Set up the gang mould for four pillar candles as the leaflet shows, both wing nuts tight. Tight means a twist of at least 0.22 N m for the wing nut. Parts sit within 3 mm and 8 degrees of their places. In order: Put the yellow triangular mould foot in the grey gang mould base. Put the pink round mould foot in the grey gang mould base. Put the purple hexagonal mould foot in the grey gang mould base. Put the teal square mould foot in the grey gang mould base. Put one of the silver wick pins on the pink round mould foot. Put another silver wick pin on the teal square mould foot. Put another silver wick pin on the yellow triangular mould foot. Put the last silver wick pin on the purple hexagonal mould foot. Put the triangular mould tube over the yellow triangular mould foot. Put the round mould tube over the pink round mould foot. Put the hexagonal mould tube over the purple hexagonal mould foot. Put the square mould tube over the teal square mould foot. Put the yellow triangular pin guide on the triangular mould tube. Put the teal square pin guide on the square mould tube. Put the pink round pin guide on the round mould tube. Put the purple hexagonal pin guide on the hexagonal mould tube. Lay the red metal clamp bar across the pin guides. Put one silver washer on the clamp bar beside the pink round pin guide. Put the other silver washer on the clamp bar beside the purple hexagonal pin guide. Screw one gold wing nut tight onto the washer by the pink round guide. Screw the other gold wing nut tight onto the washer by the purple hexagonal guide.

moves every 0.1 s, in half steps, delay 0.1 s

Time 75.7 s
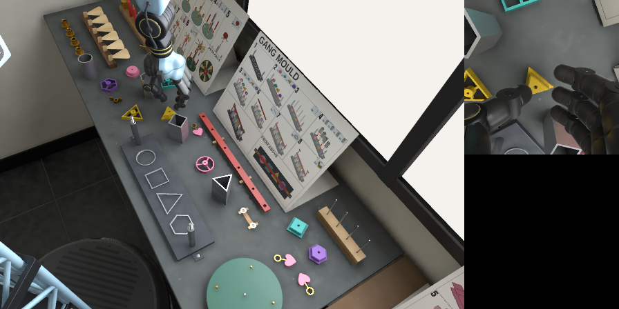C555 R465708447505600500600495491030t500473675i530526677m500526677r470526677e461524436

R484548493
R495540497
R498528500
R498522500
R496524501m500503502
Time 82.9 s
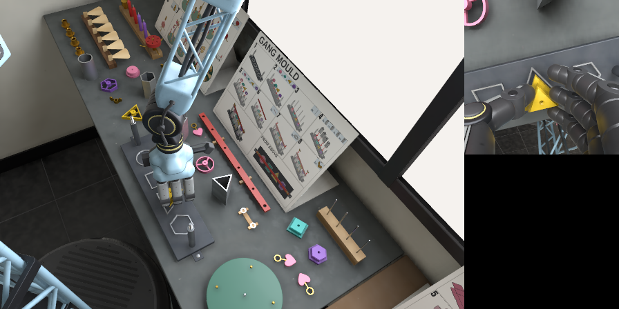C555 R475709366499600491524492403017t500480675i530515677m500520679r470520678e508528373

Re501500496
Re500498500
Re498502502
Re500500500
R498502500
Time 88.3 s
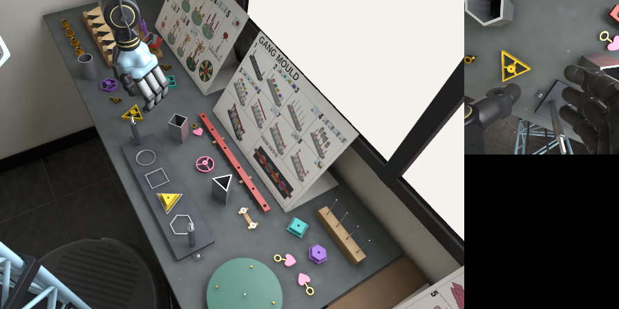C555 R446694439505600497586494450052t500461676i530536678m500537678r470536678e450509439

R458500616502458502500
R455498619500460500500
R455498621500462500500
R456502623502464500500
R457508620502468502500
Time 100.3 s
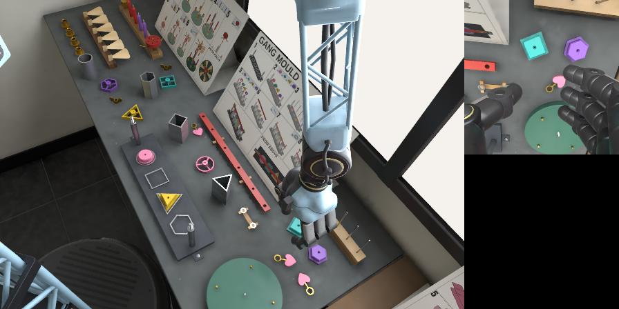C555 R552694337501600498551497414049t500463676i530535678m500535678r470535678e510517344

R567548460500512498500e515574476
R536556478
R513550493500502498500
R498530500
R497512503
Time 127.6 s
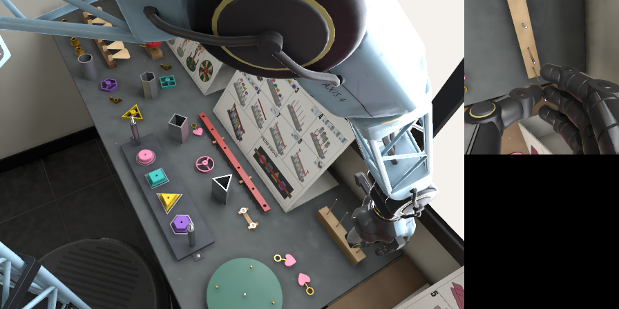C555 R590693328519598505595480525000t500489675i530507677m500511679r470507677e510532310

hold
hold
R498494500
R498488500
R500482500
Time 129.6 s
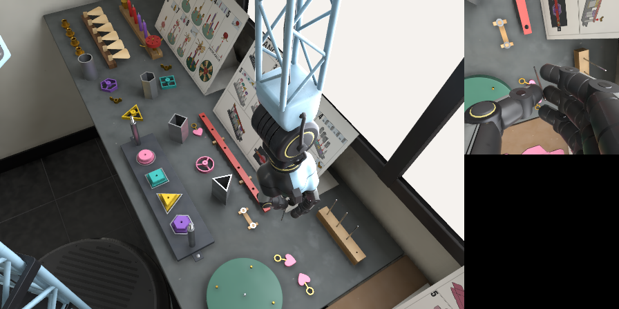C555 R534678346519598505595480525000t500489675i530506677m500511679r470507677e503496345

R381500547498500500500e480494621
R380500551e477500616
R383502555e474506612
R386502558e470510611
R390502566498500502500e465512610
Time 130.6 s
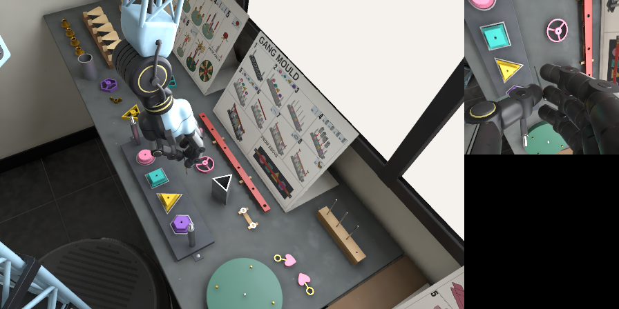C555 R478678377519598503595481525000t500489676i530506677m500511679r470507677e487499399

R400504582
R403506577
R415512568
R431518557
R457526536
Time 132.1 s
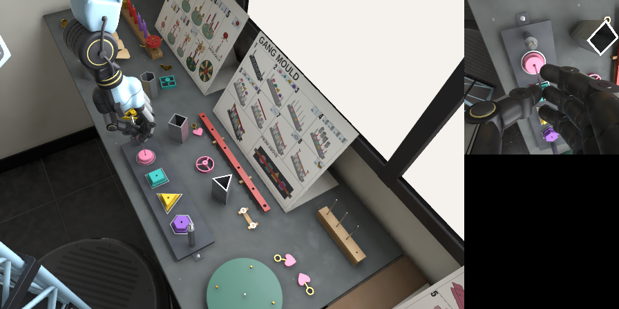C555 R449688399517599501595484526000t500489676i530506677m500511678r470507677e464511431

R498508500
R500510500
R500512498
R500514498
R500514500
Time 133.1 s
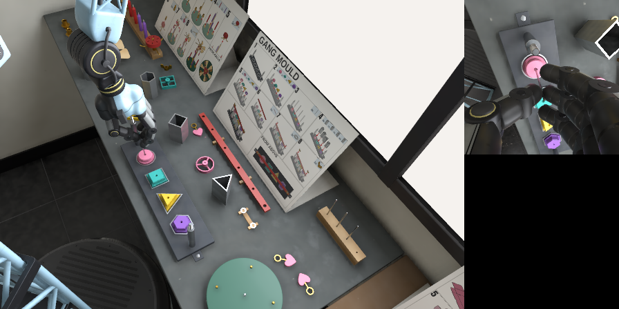C555 R449693399517599501595484526000t500489676i530506677m500511678r470507677e465518432

hold
Rt500503499m500495498
Rt500501500m500498500
R500502500t500499500m500501500
Ri500501500r500501500
R500500500t500499500i500502500r500502500
R500496500t500499500m500501500
R500490500t500496500i500504500m500503500r500504500
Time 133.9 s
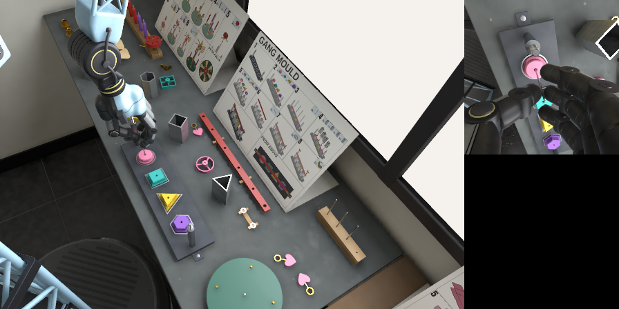C555 R449694399517599501595484526002t500488676i530507677m500513679r470507677e465518432

R500476500t500493500i500508501m500506500r500507501
R503462497i500508501r500507501
R520448489i500506501m500502500r500506501
R545440480
R578454464i500502500
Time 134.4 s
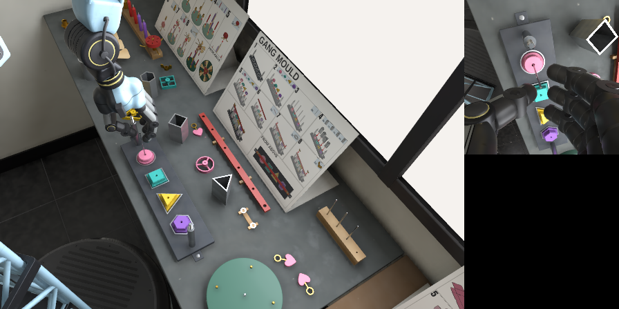C555 R451686398517599501595484526014t500481676i530516678m500518679r470515678e465509429

R602476452r500501500
R615490447500500500500
R617494447
R615496445
R615498445502500498500
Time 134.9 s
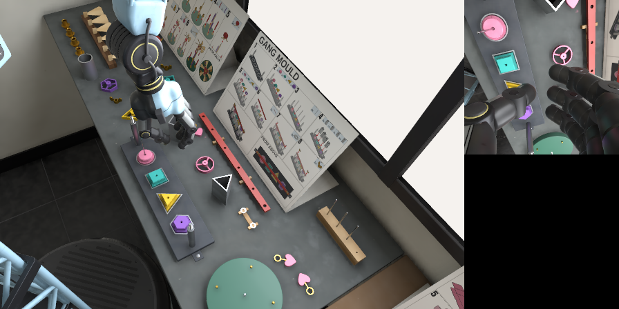C555 R476679387517599501595484526014t500481676i530517678m500517679r470517678e480498408

R617500447
R615500447
R615498447502500500500
R615498447
R615498447
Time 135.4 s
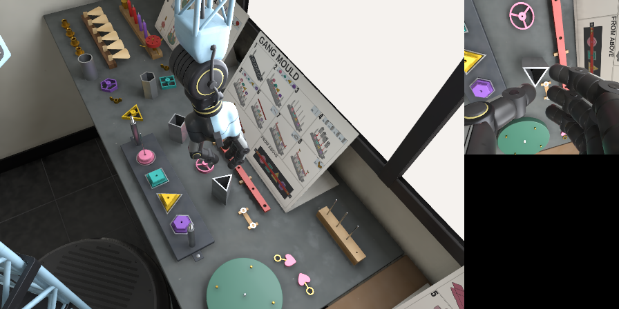C555 R510679372517598503595483526014t500481676i530517678m500517679r470517678e496495377

R615500445
R615498447502502498500
R615498447
R615498447
R613500446502500500500
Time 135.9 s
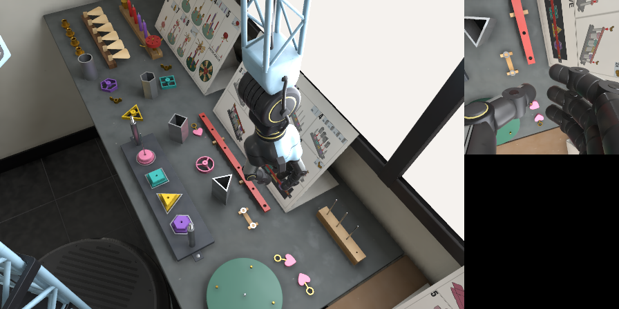C555 R537679359518598503595482525014t500481676i530517678m500517679r470517678e502497356

R613500446
R615498445
R613502448502500498500
R610506451
R597516456
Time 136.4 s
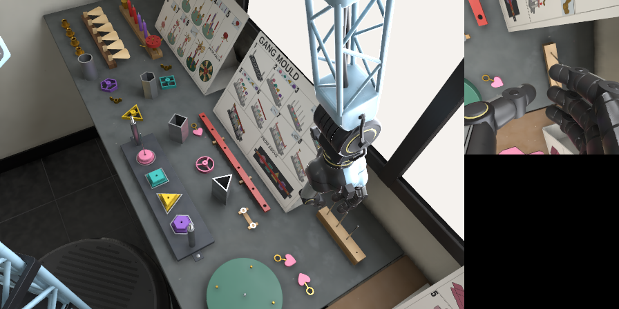C555 R571680344517598504595482525014t500481676i530517678m500517679r470517678e508509327

R578524464502500498500
R547536479
R519540494
R502526502
R498508502
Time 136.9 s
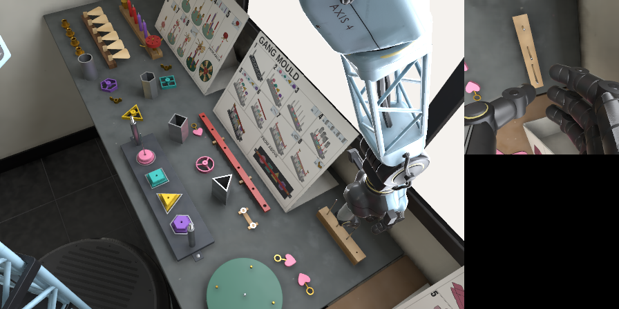C555 R585687337518598505595482524014t500481676i530518678m500517679r470517678e511522320

hold
hold
R500518498
R499534496500498500500
R497538497
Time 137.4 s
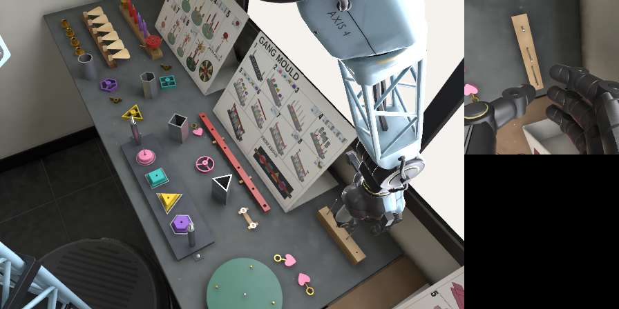C555 R585689337519598505595481524014t500481676i530518678m500517679r470517678e511523321

R500530498
R500522500
R498518500
R500512500
R500508498
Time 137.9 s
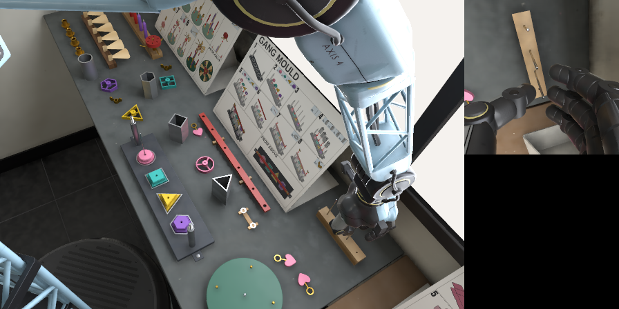C555 R585697337518598505595481525014t500481676i530518678m500517679r470517678e512530321

hold
hold
hold
Rt500504499i500497500m500495499r500497500
R500500502t500506499i500496500m500494499r500495500
Rt500505500m500494500
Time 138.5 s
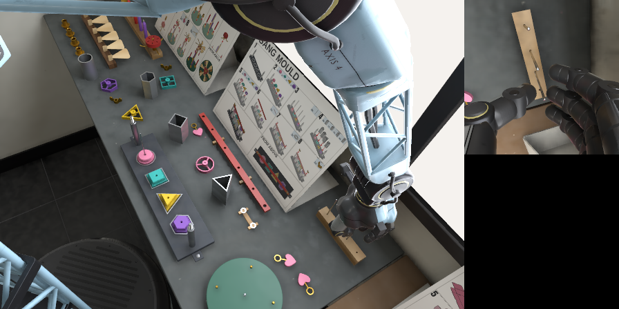C555 R585698337518598505595481525010t500482676i530516678m500515678r470516678e512531321

Rt500505500i500496500m500495500r500495500
Rt500504500i500496500m500495500r500495500
Rt500505500i500496500r500495500
Rt500499500i500496500m500500499r500496500
Rt500499500i500496500m500500499
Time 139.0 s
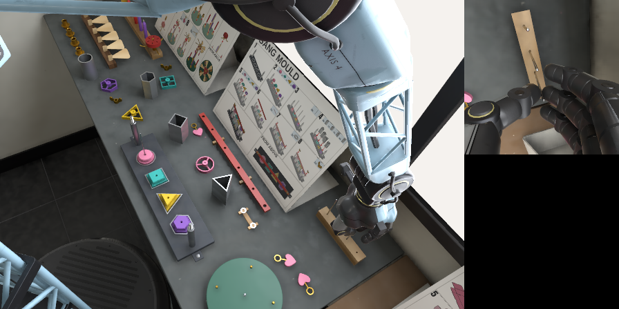C555 R585698337518598505595481525000t500487676i530511678m500510679r470509678e512531321

Rt500503499i500500499m500496499
Rt500507497i500500499m500495499r500499499
Rr500499499
Rm500495498r500499499
R500498500m500494498
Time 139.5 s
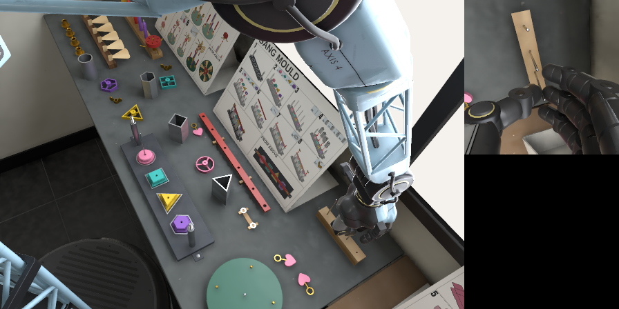C555 R585698337518598505595481525000t500489675i530509677m500511679r470506677e512531321

R500494500
R500490500
R500486498
R500482498
R500480500
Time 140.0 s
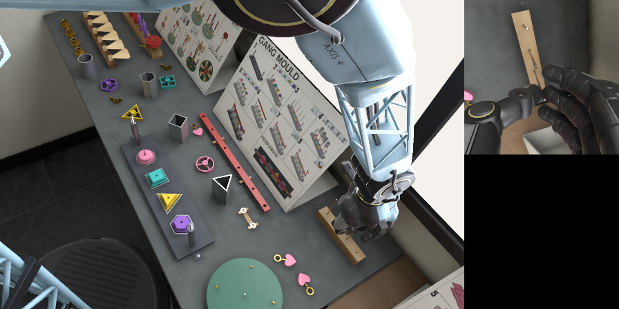C555 R585696337518598505595481525000t500489675i530509677m500511679r470506677e512530321

R498484500
hold
hold
hold
R500494500
R500488500
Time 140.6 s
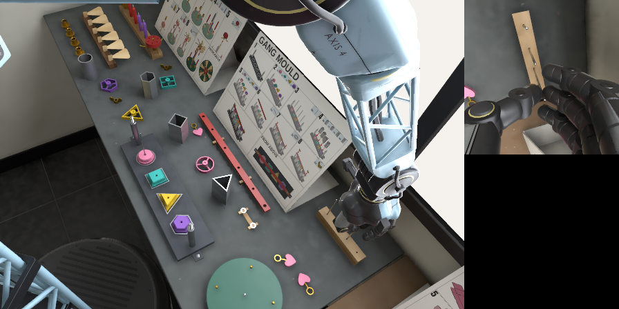C555 R585693336518598505595481525000t500489675i530509677m500511679r470506677e512527321

R500482500
R500478500
R500476500
R498474500e493478489
R490466500
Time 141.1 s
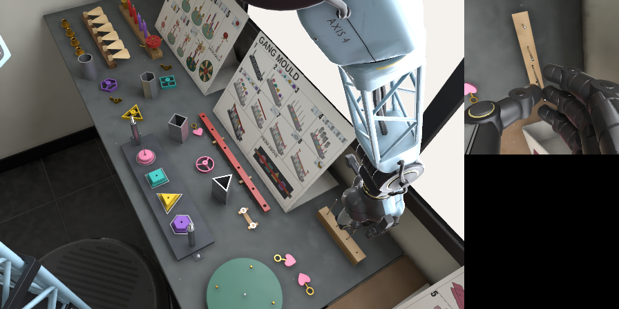C555 R585689336519598505595481525000t500489675i530509677m500511679r470506677e511523320

R480456502
R443460513
R404470520
R378482523
R372490523
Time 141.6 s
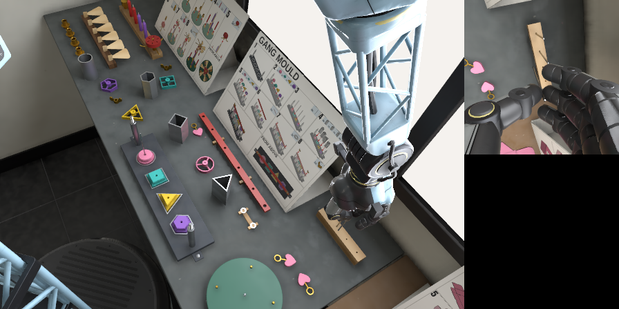C555 R574680339519598505595481525000t500489675i530509677m500511679r470506677e508509323

R370498523
R372500525
R370500525498500502500
R371500527t500504499i500499500m500493497
R372500531
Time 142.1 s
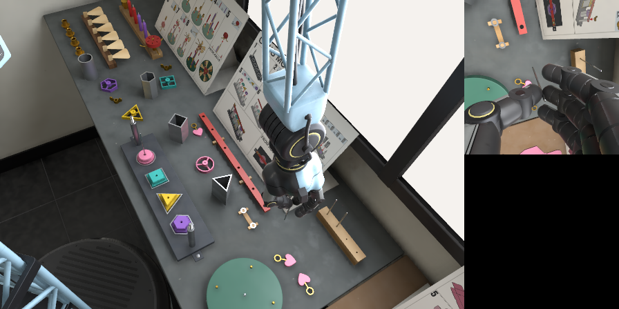C555 R540678345519598505595480525000t500489675i530509677m500511679r470506677e504497340

R374500534
R376502540497500503500
R377502544
R379502554
R382502557
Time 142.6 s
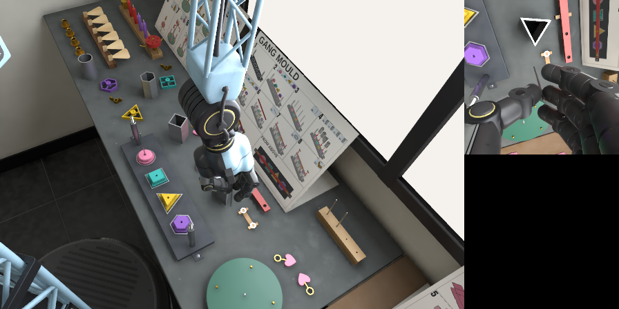C555 R506678354518598503595482526000t500488676i530508677m500510679r470506677e500495364

R385502563498500500500
R386502569
R389504572
R393506569
R405510560
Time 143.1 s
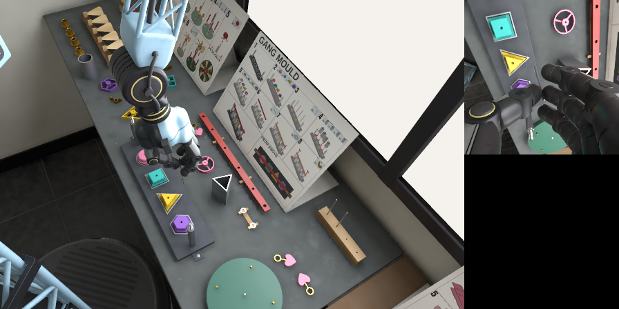C555 R476678371518598502595482526000t500488676i530508677m500510679r470506677e491500392

R421518551
R452528533
R477534515
R493524504500500502500
hold
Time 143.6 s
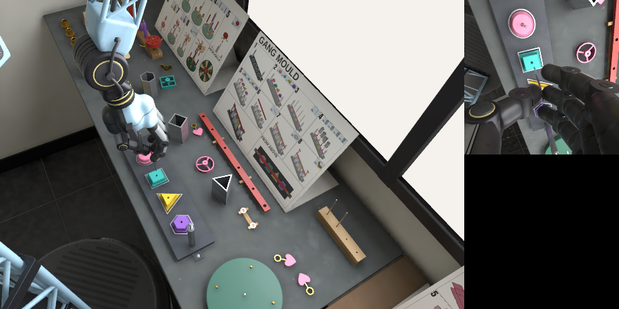C555 R459684382518598502595482526000t500488676i530508677m500510679r470506677e483510410

hold
hold
R502506502498500502500
R503514503
R502514502498500502500
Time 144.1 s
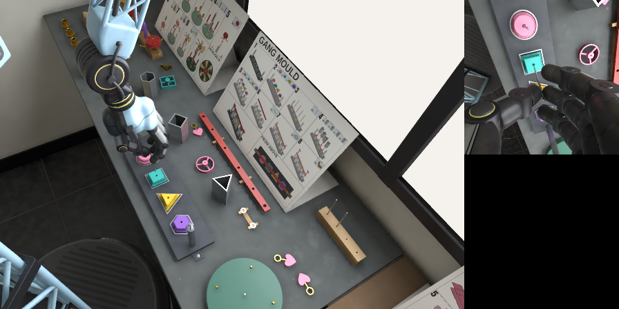C555 R459686382517599502595483526000t500488676i530508677m500510679r470506677e484512410

R500510500
R500508500
R500508500
R500510500
R500512500
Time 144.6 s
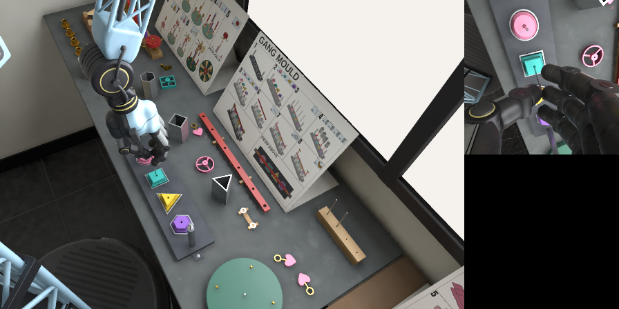C555 R459689382516599501595484526000t500488676i530508677m500510679r470506677e485514411

R500514500
R500514500
R500514500
R500512500
hold
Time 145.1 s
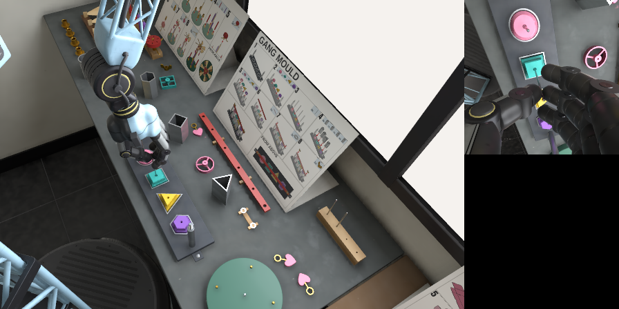C555 R459693382516599501595484526000t500488676i530508677m500510679r470506677e486519412

hold
hold
R500502498t500502499m500496499
Rt500501500m500499500
Rt500499500i500501500m500501500r500501500
R498498500t500499500
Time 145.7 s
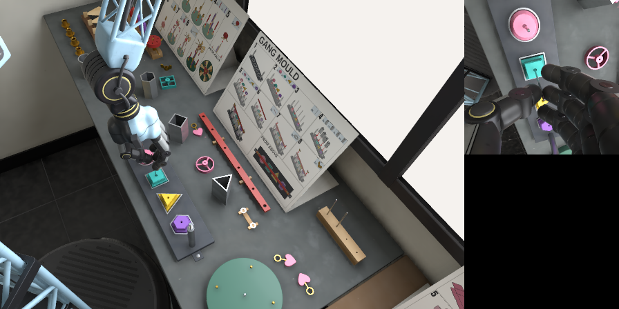C555 R459693382516599501595484526000t500488676i530508677m500511679r470506677e486520411

R498496500t500499500i500502500m500501499r500502500
R500492500t500498500i500502500m500501500r500502500
R500478500t500494499i500506500m500505499r500506500
R504460499t500493500i500507501m500506500r500509501
R525446492t500495500i500506501r500508501
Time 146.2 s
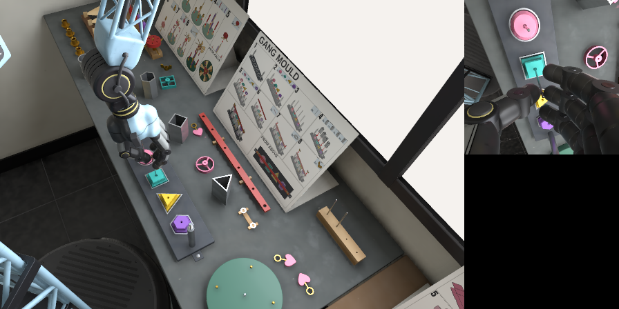C555 R459691382516599501595484526005t500485676i530511677m500513679r470509677e485517411

R552442484i500504501m500502500
R586456474
R613476466r500502500
R625490462r500501500
R625494462502500498500
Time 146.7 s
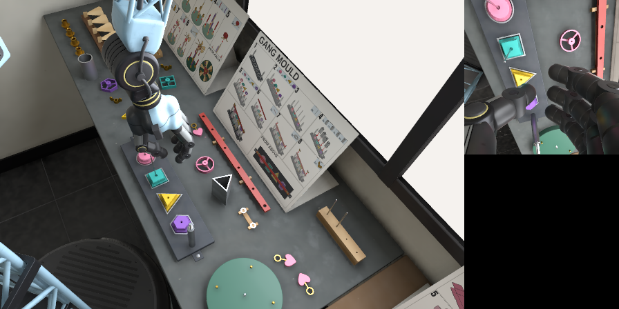C555 R476680377516599501595484526014t500481676i530517678m500517678r470517678e488500398

R625496462
R625498462
R625498462
R625498462502502500500
R623498462
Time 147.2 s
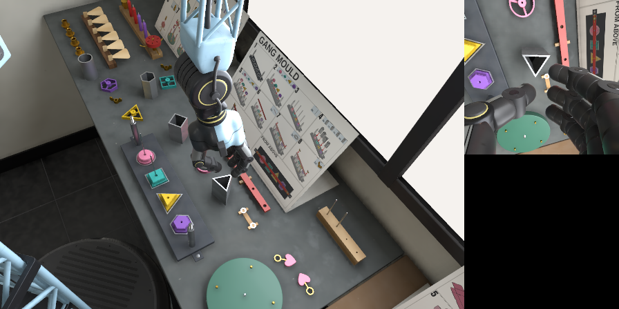C555 R512679366517599502595483526014t500481676i530517678m500517678r470517678e498495370

R623500462503500497500
R623500462
R623498462
R623498462502500498500
R623500462
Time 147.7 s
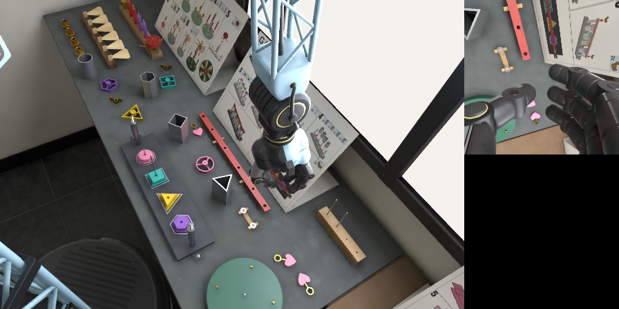C555 R542679358517598503595483525014t500481676i530517678m500517678r470517678e503498352

R623502464
R619504465502500498500
R606514468
R586524472502500498500
R552536484
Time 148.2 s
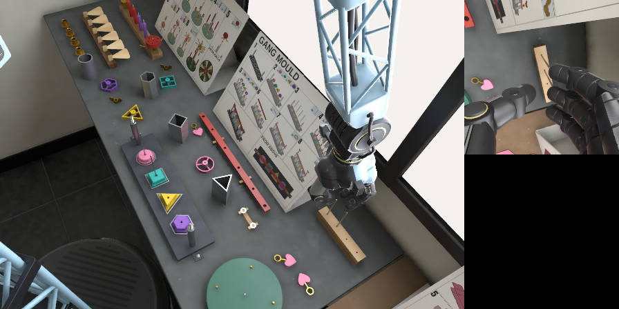C555 R573681348518598504595482525014t500481676i530517678m500517678r470517678e509510333

R521540495
R502528502
hold
hold
hold
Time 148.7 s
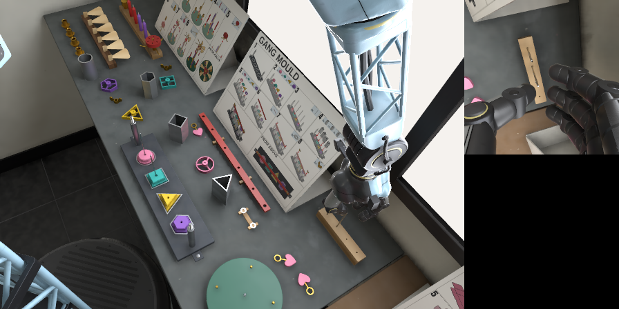C555 R580688346518598505595481525014t500481676i530517678m500517678r470517678e511519330

R500516500
R500530498
R500536498
R500530498
R498524500
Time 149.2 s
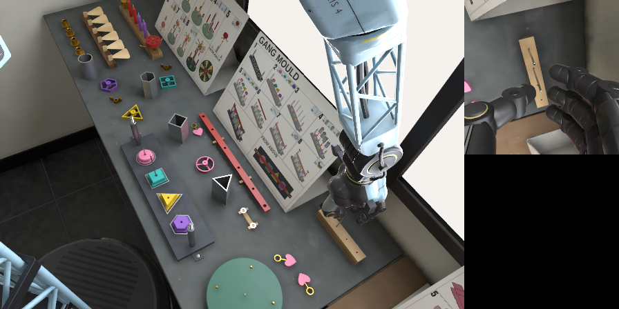C555 R580693346518598505595481525014t500481676i530517678m500517678r470517678e512524330

R498518500
R500510500
R500506500
hold
hold
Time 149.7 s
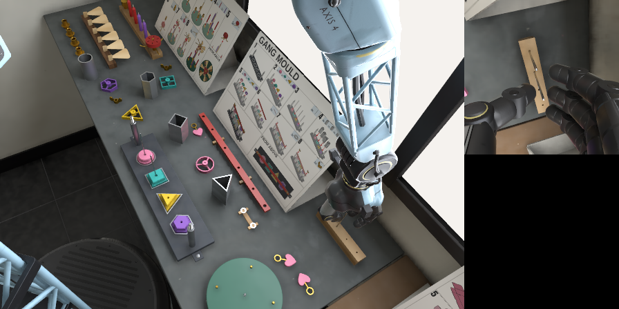C555 R580697346519598505595481525014t500481676i530517678m500517678r470517678e513528331

hold
R500500498t500504500i500497500m500496500r500497500
Rt500505500i500495500m500495500r500495500
Rt500505500m500495500
Rt500505500i500495500m500494500r500495500
Rt500505500i500495500m500495500r500495500
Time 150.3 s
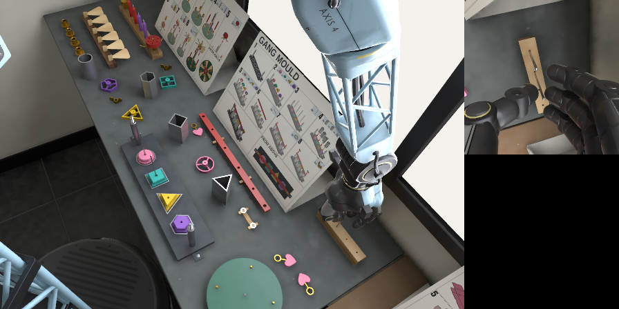C555 R580697345519598505595481525006t500484676i530513678m500513678r470513678e513528331

Rt500505500i500495500m500495500r500495500
Rt500501499i500500499m500498499r500500499
Rt500503498i500500499m500497498r500500499
Rt500505497i500499499m500495497r500500499
R498496498i500499500m500496498
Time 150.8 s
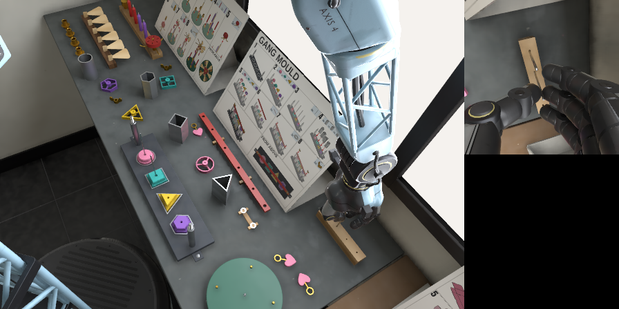C555 R580697345519598505595481525000t500487676i530509677m500511679r470509677e513528331

R500490498r500499500
R500486500
R500484500
R500480500m500495498
R500484500
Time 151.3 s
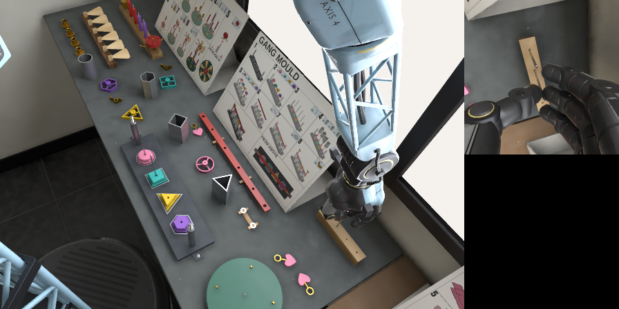C555 R580695345519598505595481525000t500489675i530508677m500511678r470508677e512526330

R500492500
hold
hold
R498494500
R498486500
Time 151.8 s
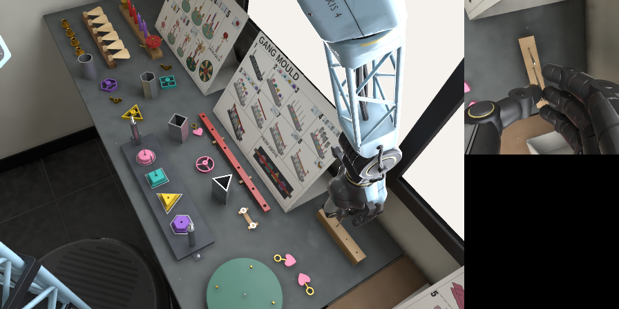C555 R580693345519598505595481525000t500489675i530508677m500511678r470508677e512524330

R500482500
R500480500
R500478498
R498474498
R494464501
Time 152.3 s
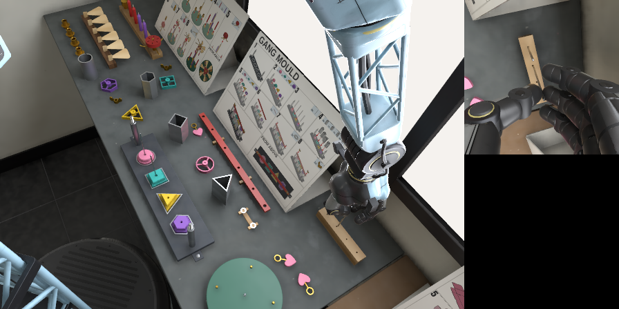C555 R580688345519598505595481525000t500489675i530508677m500511678r470508677e511520330

R484456504
R449460509
R413470515
R390482521
R382490522
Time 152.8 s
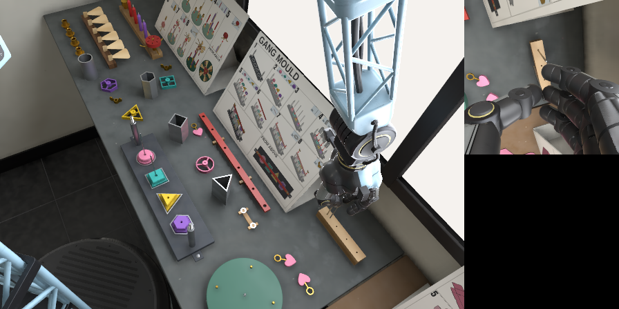C555 R570679347519598505595480525000t500489675i530508677m500511678r470508677e508507333

R378498521
R378500523498500502500
R378500523
R378500521
R378500521
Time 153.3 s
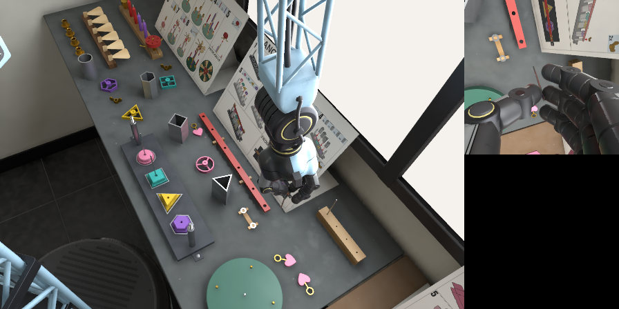C555 R535678353519598504595481525000t500489675i530508677m500511678r470508677e502495350

R378502521498500502500e483494582
R378502523497500503500e482500586
R379502525
R378502521
R378502521498500500500
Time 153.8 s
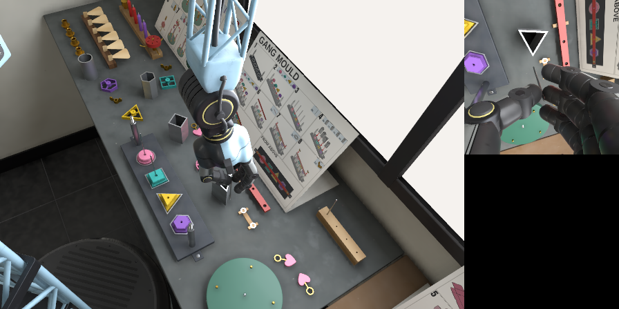C555 R506678359518598503595482525000t500489675i530508677m500511678r470508677e499495366

R380502523
R384506522
R399512517
R419520514
R449530509
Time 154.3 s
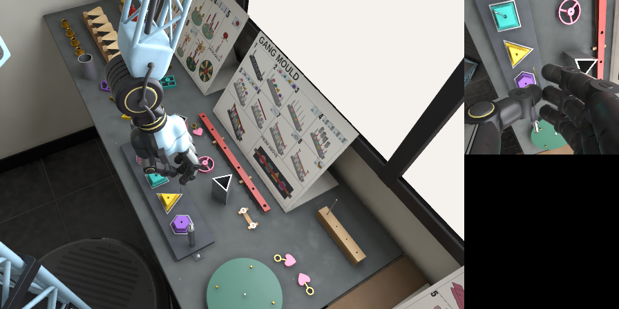C555 R474679364518598502595482525000t500489675i530508677m500511678r470508677e496505388

R477534505
R496522501
R500508500
hold
hold
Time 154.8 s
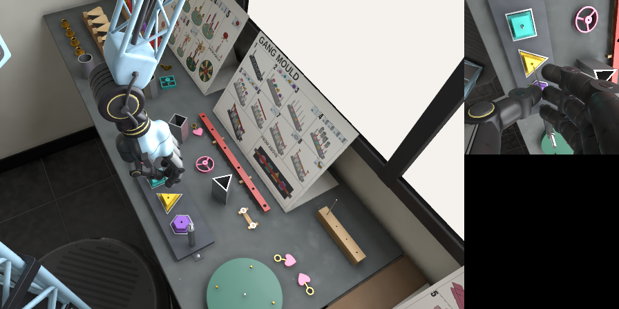C555 R469685365518598502595482525000t500489675i530508677m500511678r470508677e497512390

R498508500498500502500
R498514502497500503500t500503499m500494498
R498514502
R500510502
R500508500
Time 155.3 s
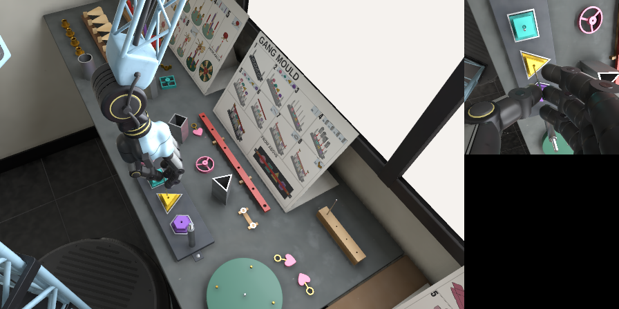C555 R468687365517599501595484525000t500488675i530508677m500511678r470508677e496513392

R502508500
R500510500
R500512500
R500514498
R500516498
